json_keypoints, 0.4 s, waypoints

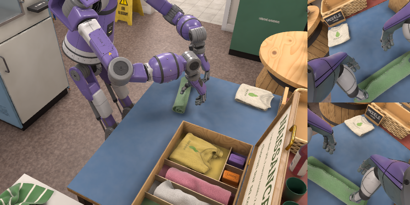R 498 -44 866, -44 2 -90, 87 26 -42, 66, tips 15 7 124, 21 87 125, 4 87 125, -13 88 122. L 466 95 865, -38 -20 -90, -91 -11 41, 67, tips 15 -6 125, 21 -88 126, 4 -88 125, -12 -88 122. Base. Camera 787 -1004 1699, -33 67 -66, 89 45 0
{"right": {"points": [550.0, -46.5, 973.5, 460.5, -55.0, 883.3, 534.9, -32.6, 847.8], "thumb": [14.6, 6.5, 124.5], "index": [21.2, 87.0, 125.4], "middle": [3.6, 87.1, 125.2], "ring": [-12.6, 87.7, 121.7]}, "left": {"points": [511.9, 119.1, 973.4, 426.5, 89.9, 883.1, 505.5, 99.5, 847.4], "thumb": [14.8, -5.7, 124.5], "index": [21.3, -87.9, 125.6], "middle": [3.9, -87.9, 125.4], "ring": [-12.3, -88.5, 121.5]}, "base": [0.0, 0.0, 0.000]}

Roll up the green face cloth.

{"right": {"points": [524.0, -53.8, 973.5, 437.6, -60.8, 877.6, 524.3, -34.6, 845.7], "thumb": [14.5, 0.8, 124.5], "index": [21.2, 93.1, 125.5], "middle": [3.6, 92.8, 125.2], "ring": [-12.6, 93.7, 121.7]}, "left": {"points": [485.7, 112.0, 972.8, 403.9, 82.9, 876.5, 496.0, 94.1, 844.9], "thumb": [14.8, 0.1, 124.5], "index": [21.3, -93.8, 125.6], "middle": [3.9, -93.9, 125.4], "ring": [-12.4, -94.3, 121.5]}, "base": [0.2, -0.1, 0.000]}
